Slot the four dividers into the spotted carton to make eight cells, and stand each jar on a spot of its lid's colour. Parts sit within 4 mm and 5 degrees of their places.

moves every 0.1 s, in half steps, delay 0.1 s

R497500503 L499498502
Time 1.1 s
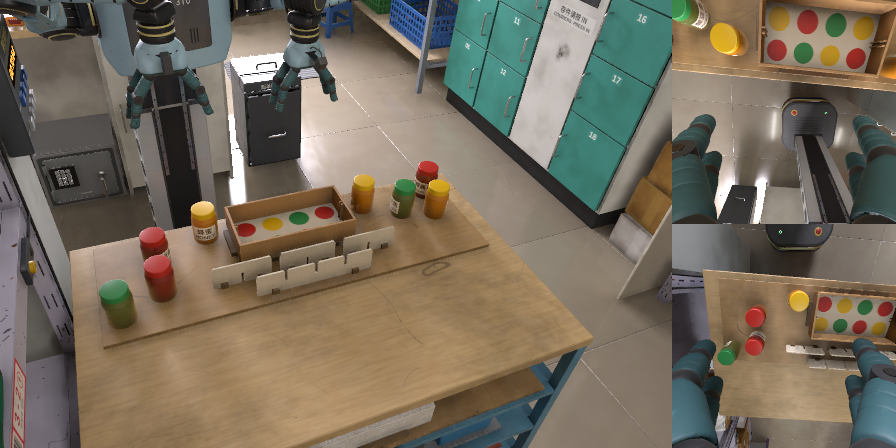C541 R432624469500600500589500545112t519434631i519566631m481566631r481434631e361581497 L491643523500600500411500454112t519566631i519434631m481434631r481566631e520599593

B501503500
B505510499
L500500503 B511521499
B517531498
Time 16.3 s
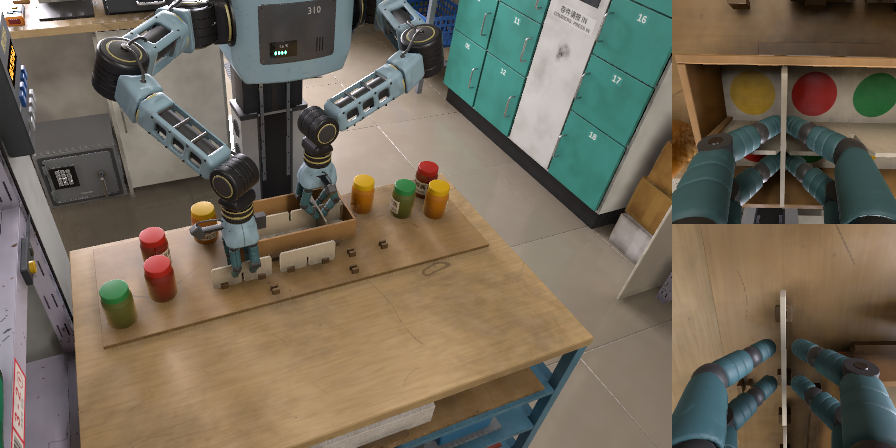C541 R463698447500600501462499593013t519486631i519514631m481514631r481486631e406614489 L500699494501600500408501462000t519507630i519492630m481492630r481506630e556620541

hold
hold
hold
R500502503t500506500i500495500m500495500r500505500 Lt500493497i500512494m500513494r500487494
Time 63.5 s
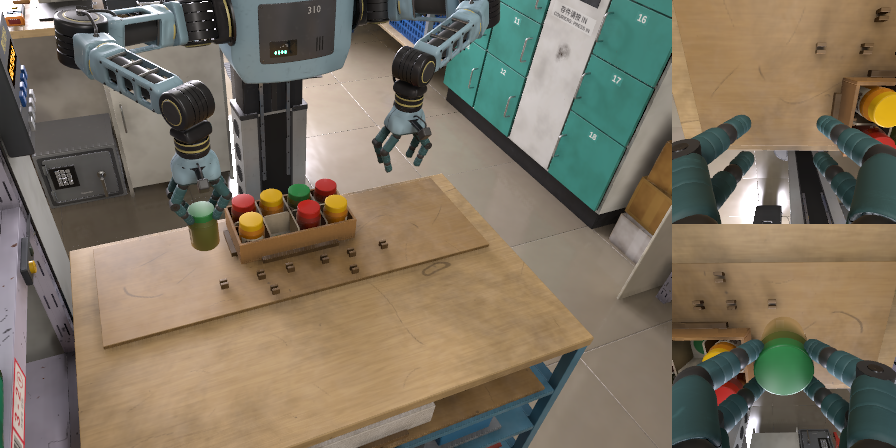C541 R448665451499600499407499463032t519476630i519524630m481523631r481477631e388605499 L546668504500600500407500462055t518535631i519464631m481464631r481536631e589602567

R648498623
R641498618
R621498602
R597498581
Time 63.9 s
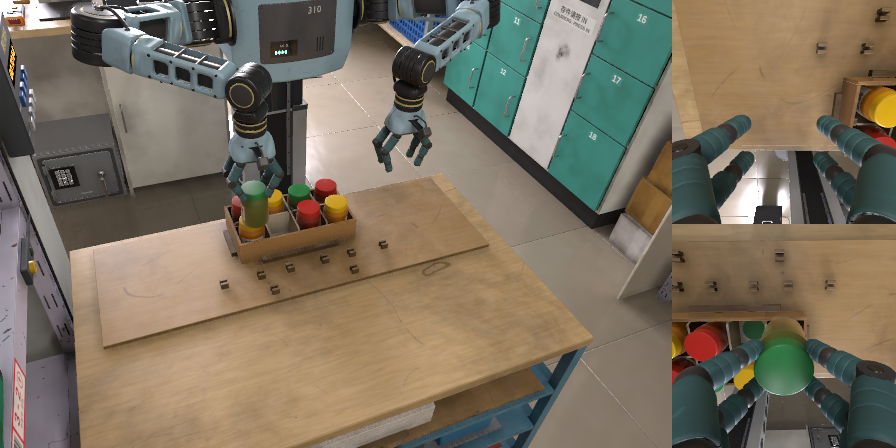C541 R471665469499600499407499463032t519476630i519524630m481523631r481477631e398601495 L546668505500600500407500462055t518535631i519464631m481464631r481536631e589602567

R561498552
R532498530 L499498502
hold
hold
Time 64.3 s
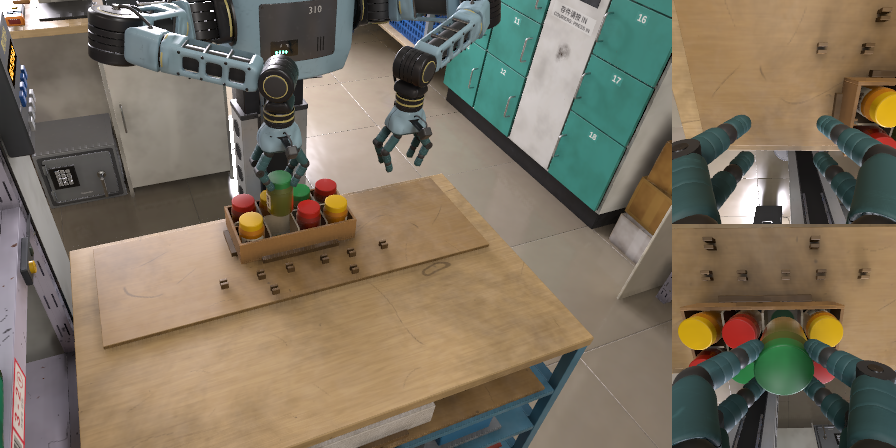C541 R481665477499600500407499463032t519476630i519524630m481523631r481477631e406599491 L546669505500600500407500462055t518535631i519464631m481464631r481536631e589602567

hold
R500498503
hold
hold
R499498502
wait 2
R498520503
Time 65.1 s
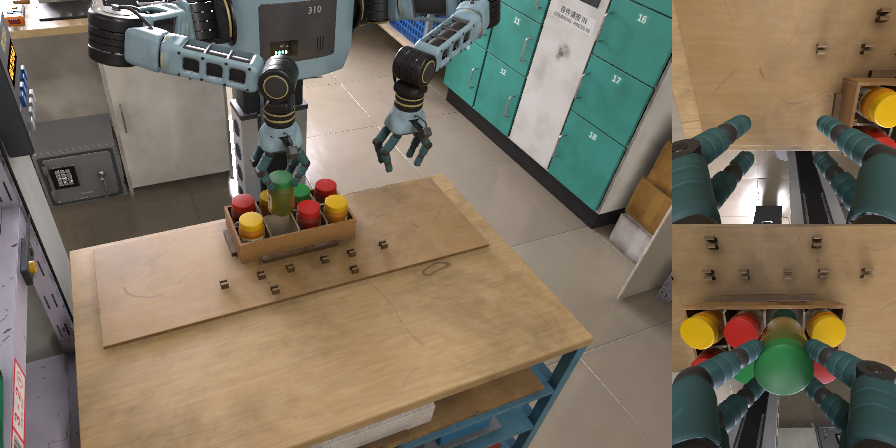C541 R481665477500600500407500463032t519476630i519524630m481523631r481477631e406599491 L546668504500600500407500462055t518535631i519464631m481464631r481536631e589602567

R498542503500500503500
R498570503
R498588503e516528490
R499596502e516530490
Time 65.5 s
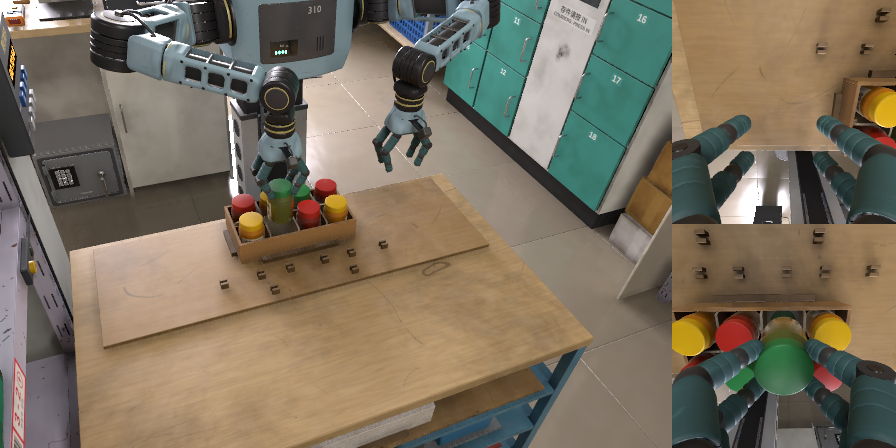C541 R481672477499600501407499463032t519476630i519524630m481523631r481477631e407602491 L546668505500600500407500462055t518535631i519464631m481464631r481536631e589602567

R498592503
R499572504
R499550504
R500530503
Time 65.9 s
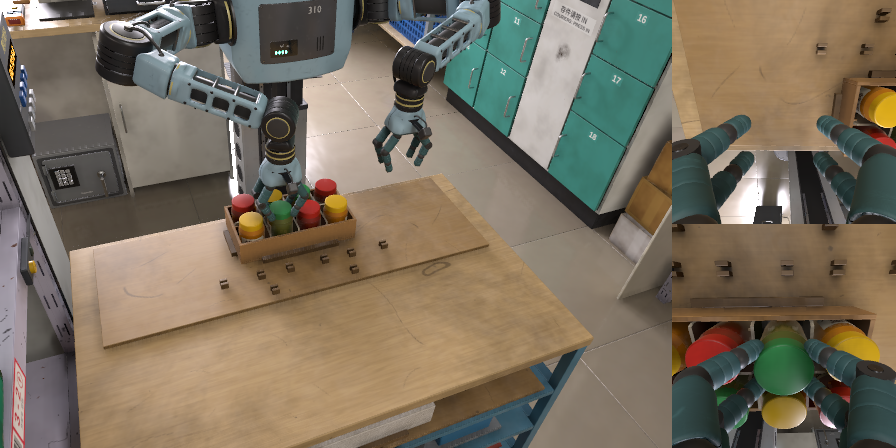C541 R480686477498600501407499463032t519476630i519524630m481523631r481477631e410606489 L546668504500600500407500462055t518535631i519464631m481464631r481536631e589602567

R500518503
hold
hold
hold
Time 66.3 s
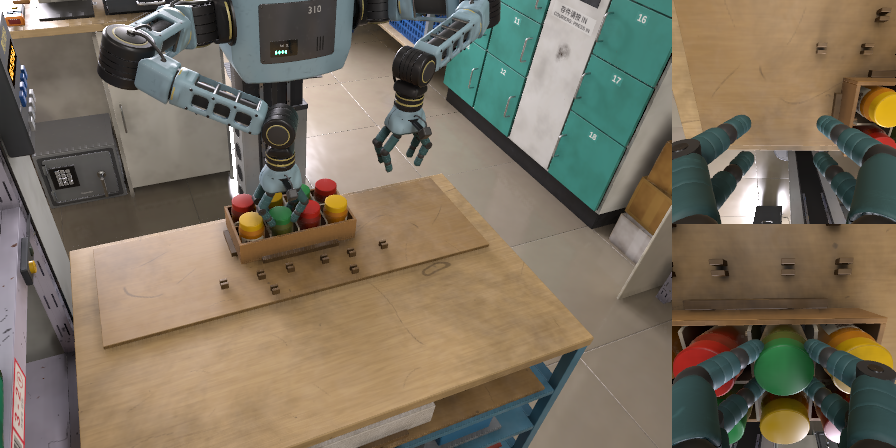C541 R480689477499600500407499463032t519476630i519524630m481523631r481477631e410608489 L546668505500600500407500462055t518535631i519464631m481464631r481536631e589602567

hold
Rt500509498i500483495m500483495r500516495
Rt500499500i500499500m500499500r500499500
Rt500498500i500502500m500502500r500498500
R500496503t500496500i500504500m500504500r500496500
R500476503t500491500i500509500m500510500r500490500
R496446502t500489501i500510500m500512500r500488500
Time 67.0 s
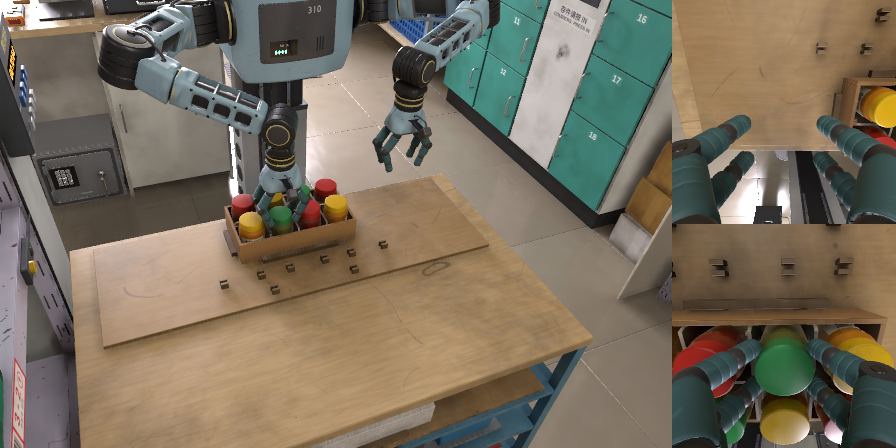C541 R481689477498600501407499463039t519472630i519528631m481527631r481473631e410608489 L546668504500600500407500462055t518535631i519464631m481464631r481536631e589602567

R484410498t500494501i500507500m500508500r500492500
R465388490i500503500m500503500r500497500
R427398476500500497500
R392422463e400486546
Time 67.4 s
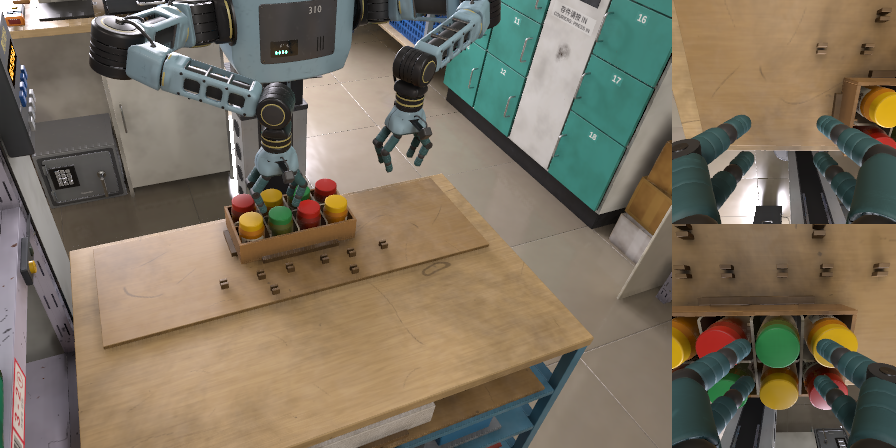C541 R478676476499600500407499463055t519465631i519535631m481536631r481464631e406604490 L546668505500600500407500462055t518535631i519464631m481464631r481536631e589602567

R366456454
R359478450
R377492459
R403498468
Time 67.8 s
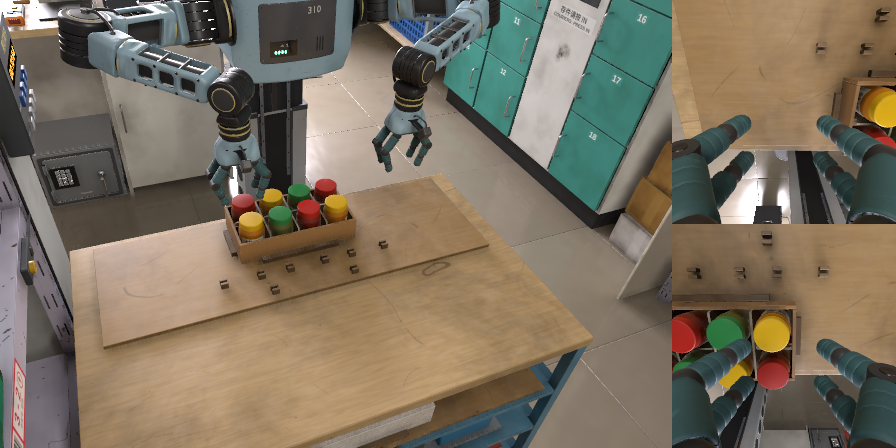C541 R458669469501600500407501462055t519465631i519535631m481536631r481464631e390604498 L546668505500600500407500462055t518535631i519464631m481464631r481536631e589602567

R440500483
R469500491
hold
hold
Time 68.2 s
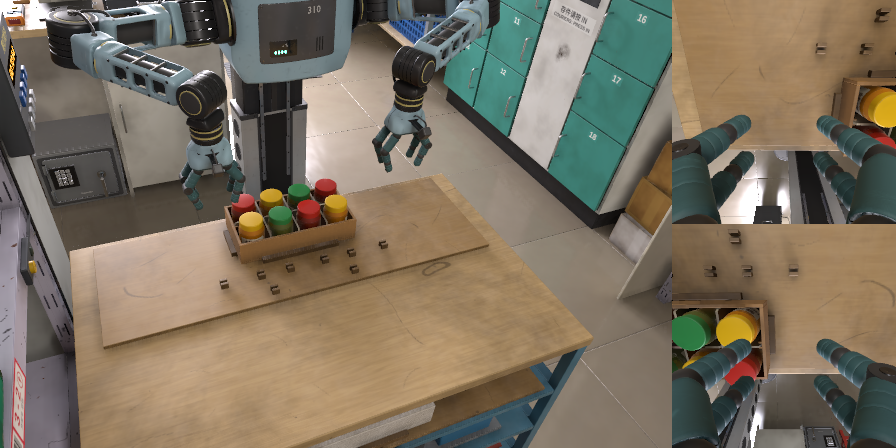C541 R449669465501600500407501462055t519465631i519535631m481536631r481464631e382607503 L546668504500600500407500462055t518535631i519464631m481464631r481536631e589602567

hold
hold
hold
hold
